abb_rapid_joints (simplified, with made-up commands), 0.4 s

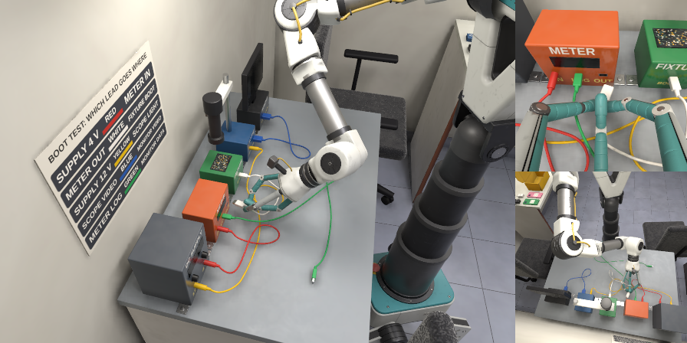R joints 75 16 -131 110 23 -89 -98, 542 -44 843, 65 -24 -72, -65 -68 -35, 9, tips 0 -6 198, 4 5 195, 18 -10 179. Torso joints 469. Base. Camera 624 592 1635, -12 -69 -71, -99 16 0
MoveAbsJ [74.8,16.2,-130.9,109.8,23.3,-88.6,-98.3], v10, fine, tool0;
g_MoveTo 9.4;
Set_thumb [0.0,-6.4,198.2];
Set_index [3.6,4.9,194.7];
Set_middle [17.9,-10.4,178.7];
Set_torso [469.1];
Set_base [0.0,0.0,0.0];

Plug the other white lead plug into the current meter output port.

MoveAbsJ [71.3,24.8,-129.5,112.4,9.1,-81.3,-107.2], v100, fine, tool0;
g_MoveTo 5.9;
Set_thumb [0.0,0.7,195.7];
Set_index [-5.0,-5.3,190.1];
Set_middle [17.2,-10.1,179.3];
